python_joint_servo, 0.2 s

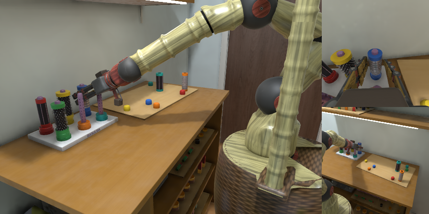R joints -30 -33 94 60 -91 22 103, 683 259 100, 88 7 -47, 9 -100 1, 54. Torso joints 20. Camera -101 790 390, 57 -74 -36, -80 -60 -1
arm.servo_j([-0.527, -0.574, 1.640, 1.043, -1.582, 0.387, 1.798])
arm.gripper.move(0.054)
torso.move(0.020)

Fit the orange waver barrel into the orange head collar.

arm.servo_j([-0.540, -0.647, 1.594, 1.141, -1.541, 0.391, 1.753])
